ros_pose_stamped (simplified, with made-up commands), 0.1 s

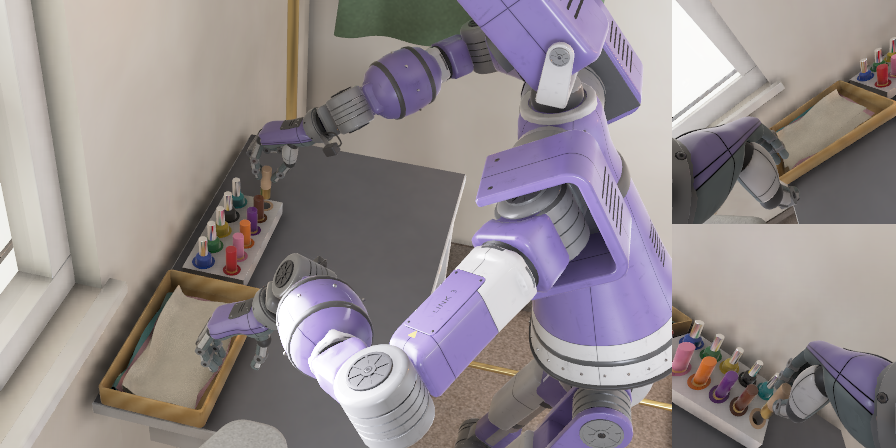R 544 -263 107, 24 0 -97, 97 0 24, 13, tips 15 33 124, 24 61 125, 6 62 124, -11 43 56. L 441 215 119, 1 0 -100, -100 0 -1, 42, tips 15 -18 124, 21 -75 125, 4 -75 125, -12 -76 122. Base. Camera 66 1254 1281, 17 -76 -63, -97 -25 4
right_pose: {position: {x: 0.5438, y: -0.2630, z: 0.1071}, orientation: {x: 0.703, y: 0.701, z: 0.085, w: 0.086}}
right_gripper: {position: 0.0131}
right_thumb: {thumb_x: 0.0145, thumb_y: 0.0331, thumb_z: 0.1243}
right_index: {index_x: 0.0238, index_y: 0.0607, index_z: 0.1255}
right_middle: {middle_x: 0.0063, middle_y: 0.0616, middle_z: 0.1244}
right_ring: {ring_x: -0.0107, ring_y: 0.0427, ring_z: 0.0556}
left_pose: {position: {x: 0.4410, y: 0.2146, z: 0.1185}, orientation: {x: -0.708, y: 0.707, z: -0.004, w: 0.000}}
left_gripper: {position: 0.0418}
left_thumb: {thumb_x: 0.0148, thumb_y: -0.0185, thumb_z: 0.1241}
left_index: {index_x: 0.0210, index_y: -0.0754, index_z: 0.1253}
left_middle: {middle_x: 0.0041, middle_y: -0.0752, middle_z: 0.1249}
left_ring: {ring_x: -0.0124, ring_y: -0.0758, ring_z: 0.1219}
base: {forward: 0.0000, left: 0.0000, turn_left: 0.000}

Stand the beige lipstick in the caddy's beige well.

right_pose: {position: {x: 0.5434, y: -0.2607, z: 0.0991}, orientation: {x: 0.702, y: 0.701, z: 0.085, w: 0.086}}
right_gripper: {position: 0.0000}
right_thumb: {thumb_x: 0.0157, thumb_y: 0.0431, thumb_z: 0.1215}
right_index: {index_x: 0.0227, index_y: 0.0552, index_z: 0.1237}
right_middle: {middle_x: 0.0063, middle_y: 0.0580, middle_z: 0.1228}
right_ring: {ring_x: -0.0107, ring_y: 0.0428, ring_z: 0.0556}
left_pose: {position: {x: 0.4409, y: 0.2146, z: 0.1184}, orientation: {x: -0.708, y: 0.707, z: -0.004, w: 0.000}}
left_gripper: {position: 0.0420}
left_thumb: {thumb_x: 0.0152, thumb_y: -0.0182, thumb_z: 0.1248}
left_index: {index_x: 0.0210, index_y: -0.0755, index_z: 0.1261}
left_middle: {middle_x: 0.0040, middle_y: -0.0750, middle_z: 0.1249}
left_ring: {ring_x: -0.0123, ring_y: -0.0753, ring_z: 0.1218}
base: {forward: 0.0000, left: 0.0001, turn_left: 0.000}
